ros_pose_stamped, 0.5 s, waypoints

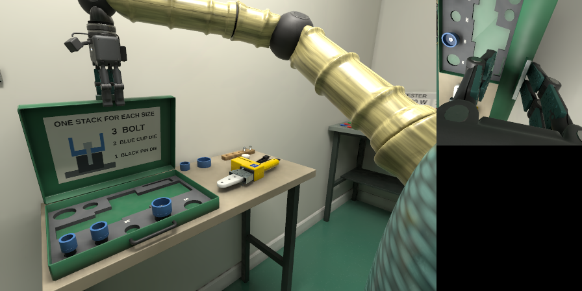R 806 -96 1102, 8 -1 -100, 96 -26 8, 49. Base. Camera 202 214 1142, 59 -76 -28, -79 -61 -2
pose: {position: {x: 0.8059, y: -0.0965, z: 1.1015}, orientation: {x: 0.792, y: 0.609, z: 0.028, w: 0.030}}
gripper: {position: 0.0486}
base: {forward: 0.0000, left: 0.0000, turn_left: 0.000}

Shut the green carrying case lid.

pose: {position: {x: 0.7124, y: -0.0709, z: 1.0762}, orientation: {x: 0.793, y: 0.609, z: 0.018, w: 0.019}}
gripper: {position: 0.0275}
base: {forward: 0.0001, left: 0.0000, turn_left: 0.000}
